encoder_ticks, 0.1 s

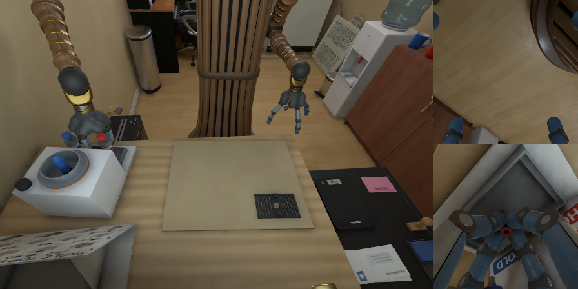R joints 89 82 -122 110 61 -54 35, 526 -545 843, 22 -1 -97, 97 -4 22, 10, tips 0 -14 179, 15 0 179, 1 16 180, -15 0 179. L joints 1 -46 9 138 0 -92 95, 201 322 752, 0 11 -99, 20 -97 -10, 195, tips 0 110 179, 110 0 179, 0 -110 179, -110 0 179. Torso joints 421. Base. Camera 1036 -111 1492, -65 4 -76, 1 100 4
3063,2976,666,3305,2739,1439,2448,10,0,-14,179,15,0,179,1,16,180,-15,0,179,2055,1529,2145,3614,2050,1004,3130,195,0,110,179,110,0,179,0,-110,179,-110,0,179,421,0,0,2048

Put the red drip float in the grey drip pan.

3060,2967,658,3294,2732,1445,2446,0,0,-9,177,10,0,176,0,7,175,-7,1,175,2055,1530,2145,3612,2049,1005,3131,195,0,110,179,110,0,179,0,-110,179,-110,0,179,422,0,0,2048
